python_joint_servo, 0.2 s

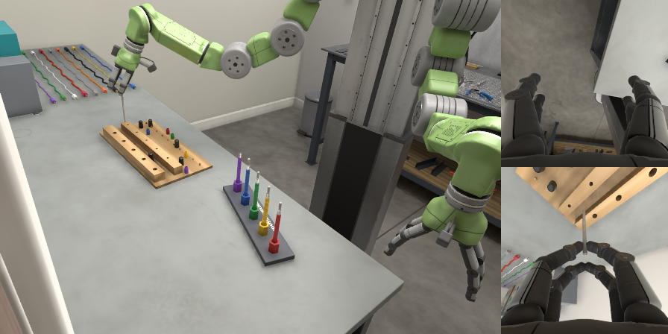R joints 56 18 29 68 149 108 48, 432 -683 192, 29 -31 -90, 73 68 0, 1, tips 19 -8 147, 18 9 147, -18 6 146, -18 -5 146. L joints 26 -16 71 56 122 145 -174, 452 374 177, 0 0 -100, 0 -100 0, 126, tips 18 74 147, 18 -74 147, -18 -74 147, -18 74 147. Torso joints 842. Base. Camera 1054 394 670, -67 -51 -54, -65 76 8
right.servo_j([0.970, 0.306, 0.506, 1.182, 2.600, 1.887, 0.830])
right.gripper.move(0.001)
right.move_thumb(0.019, -0.008, 0.147)
right.move_index(0.018, 0.009, 0.147)
right.move_middle(-0.018, 0.006, 0.146)
right.move_ring(-0.018, -0.005, 0.146)
left.servo_j([0.448, -0.274, 1.242, 0.978, 2.128, 2.535, -3.032])
left.gripper.move(0.126)
left.move_thumb(0.018, 0.074, 0.147)
left.move_index(0.018, -0.074, 0.147)
left.move_middle(-0.018, -0.074, 0.147)
left.move_ring(-0.018, 0.074, 0.147)
torso.move(0.842)
base.move(0.000, 0.000, 0.000)

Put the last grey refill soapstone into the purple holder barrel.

right.servo_j([0.921, 0.193, 0.597, 1.290, 2.528, 2.019, 0.791])
right.gripper.move(0.000)
right.move_thumb(0.019, 0.003, 0.142)
right.move_index(0.018, -0.008, 0.139)
right.move_middle(-0.018, -0.007, 0.140)
right.move_ring(-0.018, 0.009, 0.139)
